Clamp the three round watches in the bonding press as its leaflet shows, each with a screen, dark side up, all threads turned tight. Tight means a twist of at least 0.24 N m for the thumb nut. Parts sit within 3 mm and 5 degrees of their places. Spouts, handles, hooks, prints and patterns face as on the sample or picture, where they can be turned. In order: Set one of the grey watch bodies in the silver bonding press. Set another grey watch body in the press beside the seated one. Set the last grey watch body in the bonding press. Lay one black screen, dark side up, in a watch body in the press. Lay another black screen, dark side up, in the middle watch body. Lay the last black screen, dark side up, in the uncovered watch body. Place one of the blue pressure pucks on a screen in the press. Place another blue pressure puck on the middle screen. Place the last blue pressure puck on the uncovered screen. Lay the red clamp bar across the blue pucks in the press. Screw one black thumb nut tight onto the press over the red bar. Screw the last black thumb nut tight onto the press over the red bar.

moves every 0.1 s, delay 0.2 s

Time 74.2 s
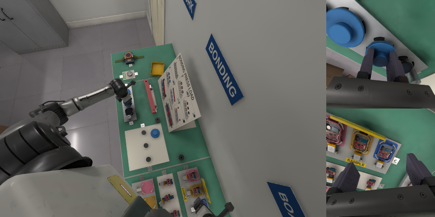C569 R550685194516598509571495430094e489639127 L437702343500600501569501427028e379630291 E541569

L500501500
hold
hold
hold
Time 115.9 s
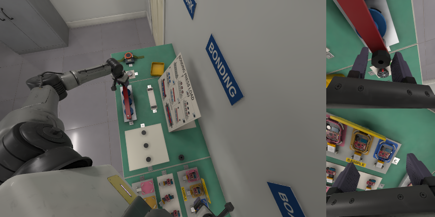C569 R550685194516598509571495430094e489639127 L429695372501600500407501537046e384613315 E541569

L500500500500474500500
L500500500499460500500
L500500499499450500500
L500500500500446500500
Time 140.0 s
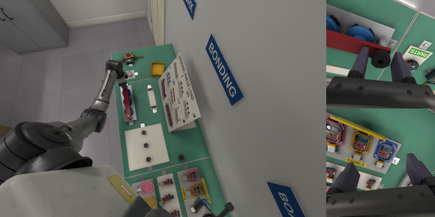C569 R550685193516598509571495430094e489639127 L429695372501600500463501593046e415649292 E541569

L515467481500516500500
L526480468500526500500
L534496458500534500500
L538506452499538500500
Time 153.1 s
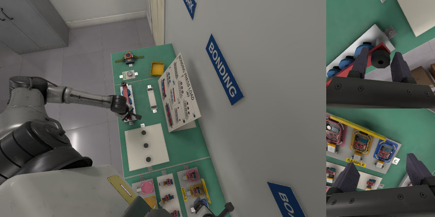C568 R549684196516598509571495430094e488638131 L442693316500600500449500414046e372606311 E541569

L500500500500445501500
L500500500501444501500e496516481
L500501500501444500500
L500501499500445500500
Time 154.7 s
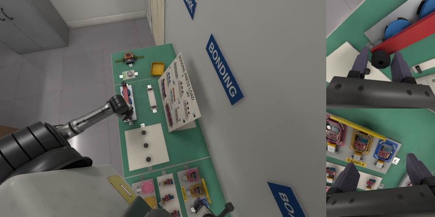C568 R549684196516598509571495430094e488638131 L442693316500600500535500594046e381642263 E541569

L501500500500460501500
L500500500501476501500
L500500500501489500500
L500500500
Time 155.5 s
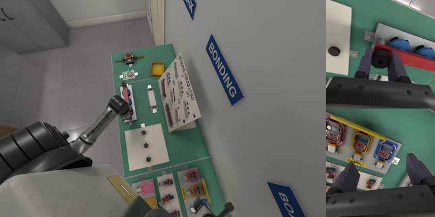C568 R549684196516598509571495430094e488638131 L442693316500600500465500594032e393649251 E541569

L500500499499501500504
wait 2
L500500499499512500500
L500500499500526500500
L500500499500541500500e471483527
L500500499499550500500
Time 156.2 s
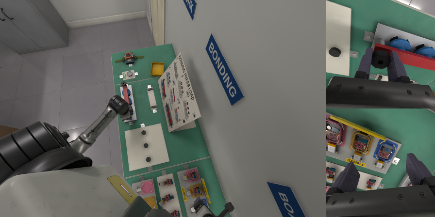C569 R550685194516598509571495430094e489639127 L443695313500600500470500595032e393650249 E541569

L500500499499555500500
L500500499500555500500e472473541
L500500499499556500500
L500500499499556501500
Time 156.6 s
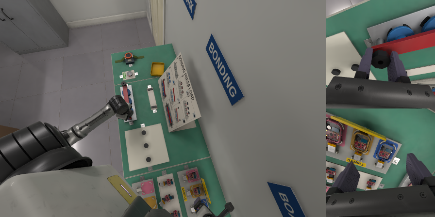C568 R549684196516598509571495430094e488638131 L442693316500600500536500593032e380641264 E541569

L501500499500556501500
L500500499500555501500
L500500499499555501500
L500500499499555501500
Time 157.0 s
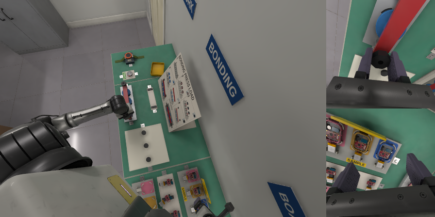C568 R549684197516598509571495430094e488638131 L442693316500600500596500529032e370626285 E541569

L500500499500556501500
L500500499500556501500
L500500499500555501500
L500500499500555501500
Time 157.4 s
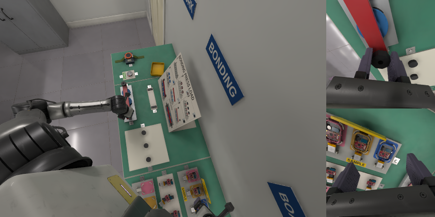C568 R549684196516598509571495430094e488638130 L442693316500600500592500460032e369618295 E541569

L500500499500555501500
L500500499500556501500
L500500499500556500500
L500500499500556500500
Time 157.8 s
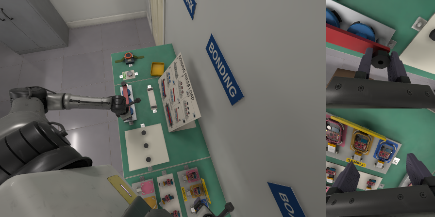C568 R549684196516598509571495430094e488638131 L442693316500600500535500406032e370611305 E541569

L500500500500556501500
L500500500500556500500
L500500500500555500500
L500500500500555500500
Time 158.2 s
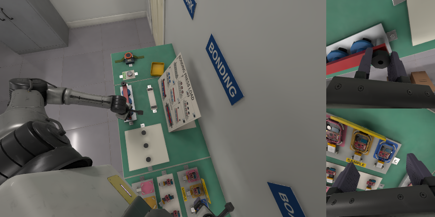C568 R549684196516598509571495430094e488638131 L442693316500600500457500410032e372606311 E541569

L500500500500556500500
L500500500500556500500
L500500500500556500500
L500500500500555500500
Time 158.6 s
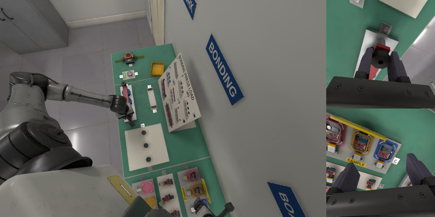C568 R549684196516598509571495430094e488638131 L442693316500600500405500468032e374603315 E541569

L500500500500555500500
L500500500500556500500
L500500500500556500500
L500500500500553500514
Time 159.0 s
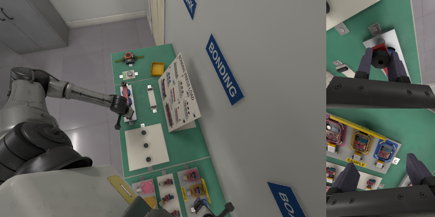C568 R549684196516598509571495430094e488638131 L442693316500600500411500546032e375601318 E541569

L500500500500540500500
L500500500500525500500
L500500500500511500500
hold
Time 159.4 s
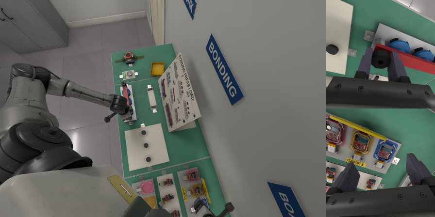C568 R549684196516598509571495430094e488638131 L442694316500600500464500593037e376599320 E541569

hold
L500500500500500500500
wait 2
L500500500500488500500
L500500500500474500500
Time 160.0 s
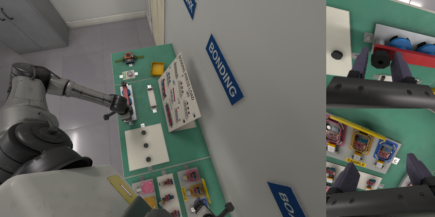C568 R549684196516598509571495430094e488638131 L442694316500600500474500596046e376599320 E541569

L500500499500459500500
L501500500500449500500
L500500500500445500500
L500500500500444500500
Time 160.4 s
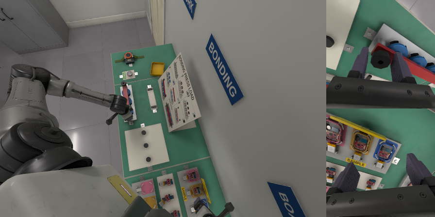C568 R549684196516598509571495430094e488638131 L443693316500600500428500570046e376600319 E541569

L500500500500444500500
L500500500500444500500
L500500500500444500500
L500500500500444500500e495508490
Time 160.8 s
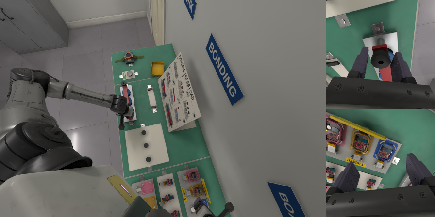C568 R549684196516598509571495430094e488638131 L443693316500600500400500496046e374602317 E541569

L500500500500444500500
L500500499500444501500
L500500500500444501500
L501500500501444500500
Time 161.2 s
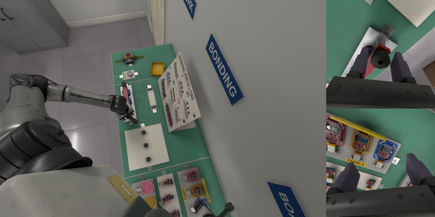C568 R549684196516598509571495430094e488638131 L442693316500600499427500432046e373604314 E541569

L500500500501444500500
L500500500500444500500
L500500500500444500500
L500500500500444500500
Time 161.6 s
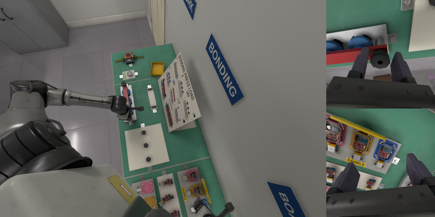C568 R549684196516598509571495430094e488638131 L443693316500600500499500400046e371608309 E541569

L500501499500444500500e496516479
L500501500500444500500
L500500500501444501500
L500500500501444501500
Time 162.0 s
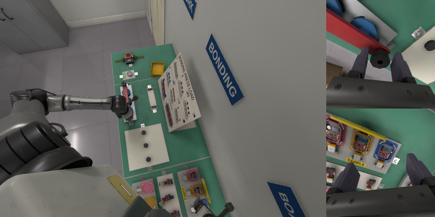C568 R549684196516598509571495430094e488638131 L443694316500600499572500430046e370613302 E541569

L500500500500444500500
L500500500500444500500
L500500500501445500500
L500501500501445500500
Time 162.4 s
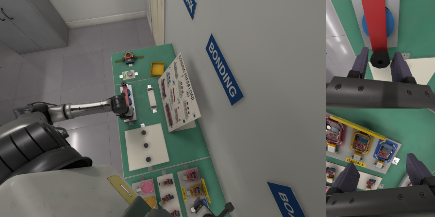C568 R549684196516598509571495430094e488638131 L442694316500600499600500504046e369622291 E541569

L500501499500444500500
L500500500500444500500
L501500500501444500500
L500500500501444501500
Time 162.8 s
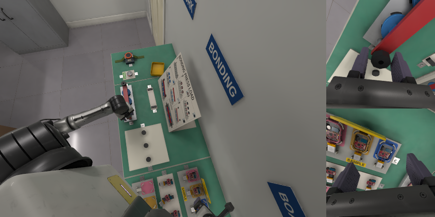C568 R549684196516598509571495430094e488638131 L442694316500600499566501575046e373633276 E541569

L500500500500444501500e531525463
L501500500500447500481
L501500500501461500500
L500500500500476500500
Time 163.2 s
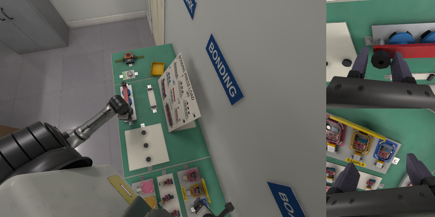C568 R549684196516598509571495430094e488638131 L442694316500600499482501598046e388647256 E541569

L499500501500489501500
hold
L500500499
hold
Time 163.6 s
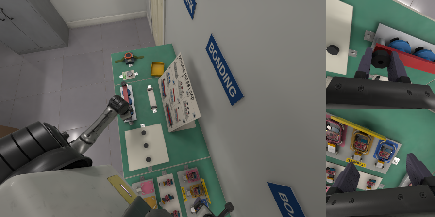C568 R549684196516598509571495430094e488638131 L442694316500600500460500592033e393649251 E541569

L500500499500500500493
L500500499500500500504
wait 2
L500500499500513500500e487494509
L500500499500527500500
L500500499500542500500
L500500499500551500500e467477534
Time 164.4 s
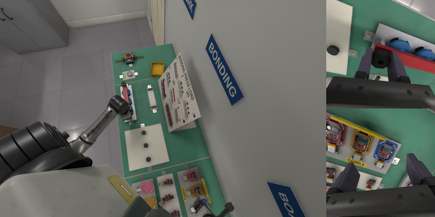C568 R549684196516598509571495430094e488638131 L442694316500600500471500596032e389647255 E541569

L500500499500556500500
L500500499500557500500
L500500500500557500500
L500500500500557500500
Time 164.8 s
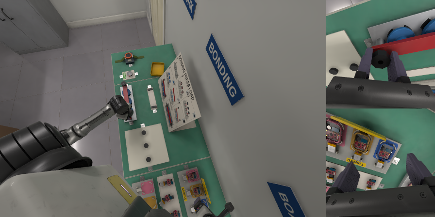C569 R550685194516598509571495430094e489639127 L443695313499600500541500591032e378639266 E541569

L500500500499557500500e484471542
L500500500499556500500
L500500499499556500500
L500500499499557500500
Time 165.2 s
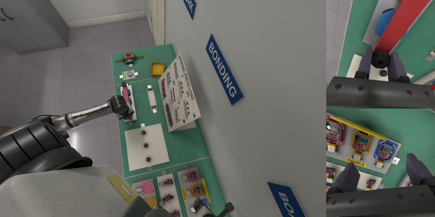C569 R550685194516598509571495430094e489639127 L443695313500600500595500532032e371627282 E541569

L500500500499557500500
L500500500499556500500
L500500500499556500500
L500500500499556500500
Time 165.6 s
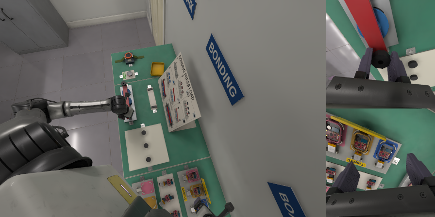C568 R549684196516598509571495430094e488638131 L442694316500600500592500461032e369618296 E541569

L500500499499556500500
L500500499499556500500
L500500499499557501500
L500500499499556501500
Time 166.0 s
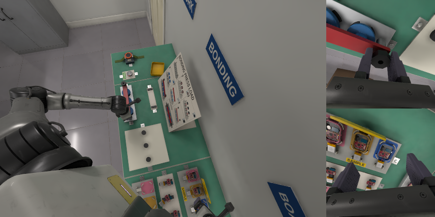C568 R549684196516598509571495430094e488638131 L442694316500600500526500403032e370609307 E541569

L500500499499556501500
L500500499499556501500
L500500499499557501500
L500500499500557501500
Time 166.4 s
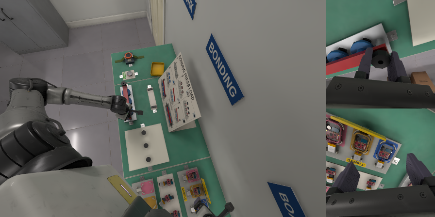C568 R549684196516598509571495430094e488638131 L442694316500600500457500410032e372606311 E541569

L500500499500556501500
L500500499500556501500
L500500499500556501500
L500500499500556501500
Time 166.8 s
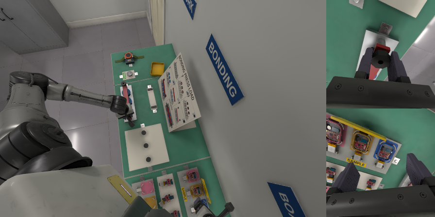C568 R549684196516598509571495430094e488638131 L442694316501600500402501480032e374602316 E541569

L500500499500557501500
L500500499500557501500
L500500499500556501500
L500500499500554501514
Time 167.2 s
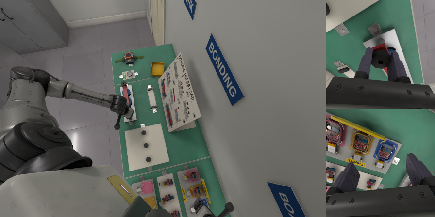C568 R549684196516598509571495430094e488638131 L442694316500600500418501557032e376600319 E541569

L500500499500541500500
L500500499500525500500
L500500499500511501500
hold
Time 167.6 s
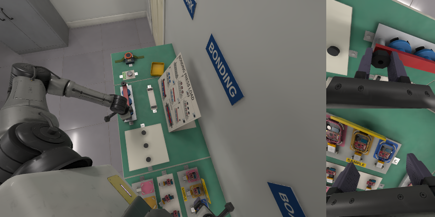C568 R549684196516598509571495430094e488638131 L442694316500600499471501596032e377599320 E541569

hold
hold
L500500501
hold
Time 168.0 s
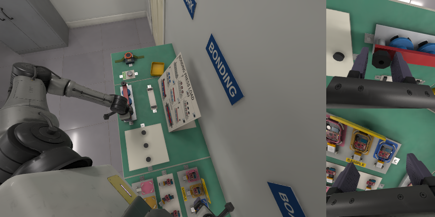C568 R549684196516598509571495430094e488638131 L442694316499600499477500597046e377599321 E541569

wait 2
L500500500500488500500
L500500500501475500500
L500500500501461500500
L500500500500451500500
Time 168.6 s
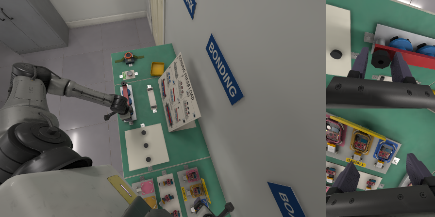C568 R549684196516598509571495430094e488638131 L443694316499600499466500594046e377599321 E541569

L500500500500445500500
L500500500500444500500
L500500499501445500500
L500500500501445500500
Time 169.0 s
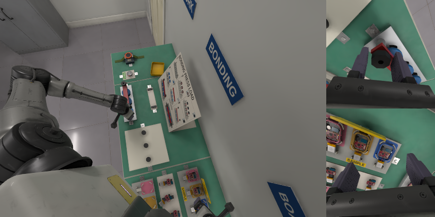C568 R549684196516598509571495430094e488638131 L442694316499600500413500550046e376601319 E541569

L500500500500445500500
L500500500500445500500
L500500500500445500500
L500500500500445500500e496509489
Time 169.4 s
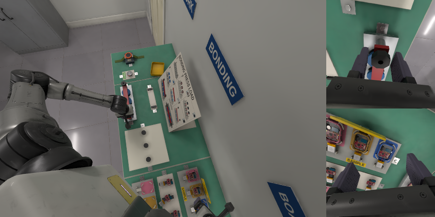C568 R549684196516598509571495430094e488638131 L442694316500600500404500473046e374603316 E541569

L500500500500445500500
L500501499500445500500
L500501500501445500500
L500500500501445501500
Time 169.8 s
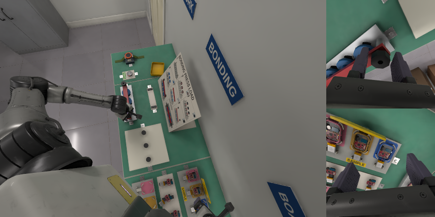C568 R549684196516598509571495430094e488638131 L443694316500600499461499408046e372607311 E541569

L500500500500445500500
L500500500500445500500
L500500500500445500500
L500500500500445500500
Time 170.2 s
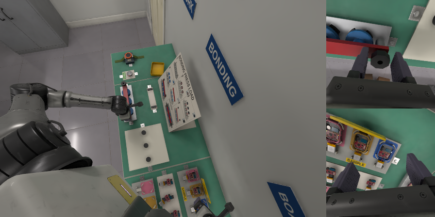C568 R549684196516598509571495430094e488638131 L443694316500600500530500404046e371610307 E541569

L500500500501444500500
L500500500501445500500
L500500500500445500500
L500500500500445500500e502525468
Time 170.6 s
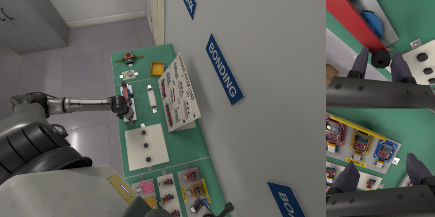C568 R549684196516598509571495430094e488638131 L442694316500600500589500455046e369616300 E541569

L500500500500445500500
L501501499500445500500
L500500500500445501500
L500500500500445501500
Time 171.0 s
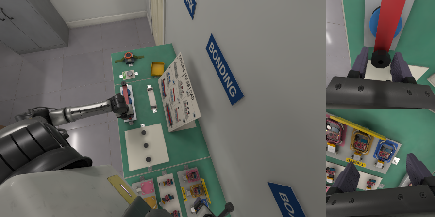C568 R549683196516598509571495430094e488638131 L442694316500600499595500532046e370625287 E541569

L500500500501445500500
L501501500501446500500e522525462
L500500500501446500500
L500500500500448501481
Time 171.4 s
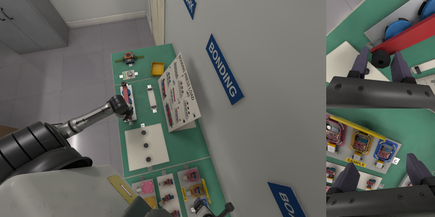C568 R549683196516598509571495430094e488638131 L442694316500600500543500590046e376637271 E541569

L500500499500460501500
L501500500500476500500e515509486
L500500501501489500500
hold
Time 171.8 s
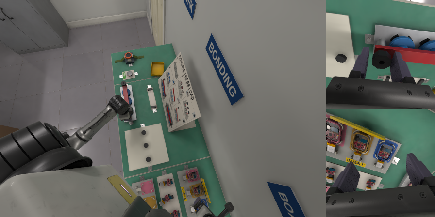C568 R549684196516598509571495430094e488638131 L443694316500600499476501597035e388647255 E541569

hold
hold
L500500499500501500493
L500500499500501500504
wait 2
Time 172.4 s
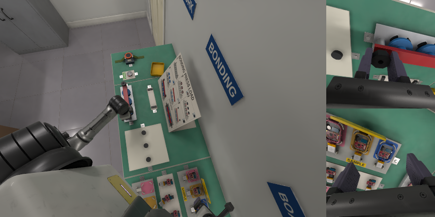C569 R550685194516598509571495430094e489639127 L443695313500600500473500596032e390648251 E541569

L500500499500512500500
L500500499500526500500
L500500499500540500500e474482528
L500500499500550500500
L500500500500555500500
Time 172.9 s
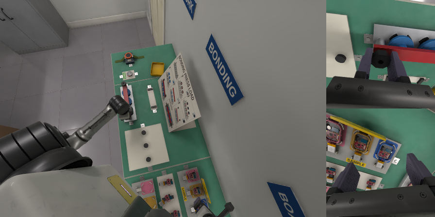C569 R550685194516598509571495430094e489639127 L443695313500600500490500599032e387647254 E541569

L500500500500556500500
L500500500500555500500
L500500500500556500500e484471541
L500500500500555500500
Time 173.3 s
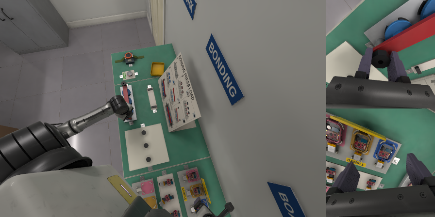C568 R549684196516598509571495430094e488638131 L443694316500600500560500580032e375635273 E541569

L500500500500555500500
L500500500500555500500
L500500500500555500500
L500500500500555500500
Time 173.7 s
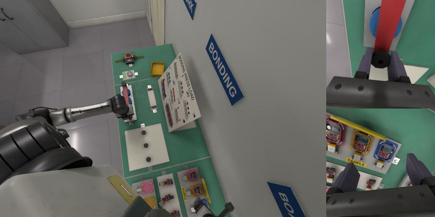C568 R549684196516598509571495430094e488638131 L442694316500600500599500513032e370624288 E541569

L500500500500555500500
L501500500500555500500
L501500500500555500500
L501500500500555500500
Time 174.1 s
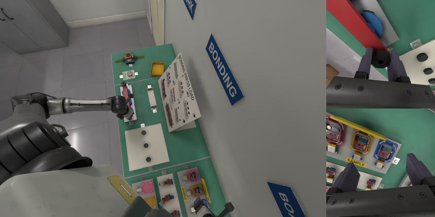C568 R549684196516598509571495430094e488638131 L442694316500600500579500438032e369615300 E541569

L501500500500555501500
L501500500500555501500
L501500500500554500500
L501500499500555500500
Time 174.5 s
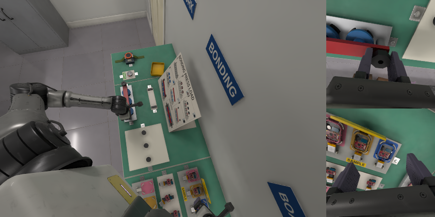C568 R549684196516598509571495430094e488638131 L442694316500600500501500400032e371608310 E541569

L501500499500555500500
L501500499500555500500
L501500499500555501500
L501500499500555501500
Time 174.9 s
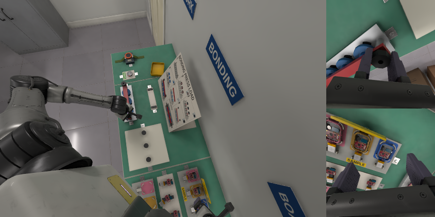C568 R549684196516598509571495430094e488638131 L442694316500600500430500429032e373604314 E541569

L500500499500555501500
L500500499500554501500
L500500499500555501500
L500500499500555501500
